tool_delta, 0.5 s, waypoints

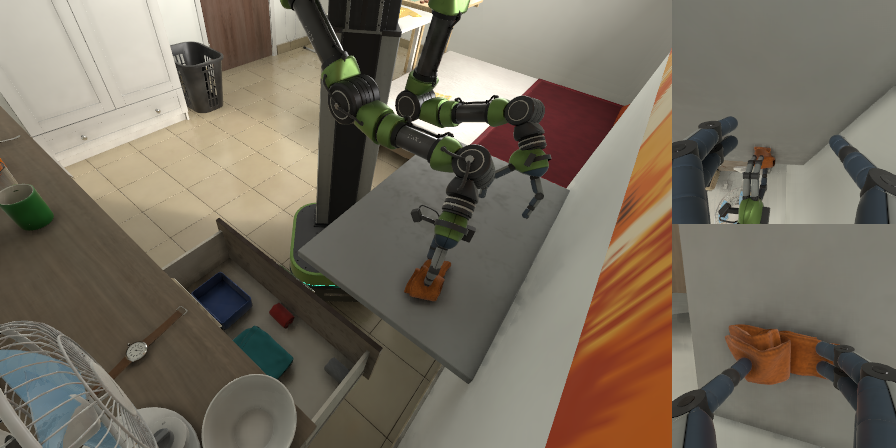R 260 595 438, -6 99 -14, 42 16 90, 69, tips 0 -44 145, 12 42 147, -12 43 146. L 485 566 636, -36 81 -47, 78 -2 -62, 100, tips 0 59 145, 12 -58 146, -12 -58 147. Base. Camera 1487, 5 73 68, 100 -7 0

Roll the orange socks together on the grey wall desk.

R499508497494501501501t500500500i500500499m500500500 L500500500500500500501t500500500i500500500m500500499 B500500500
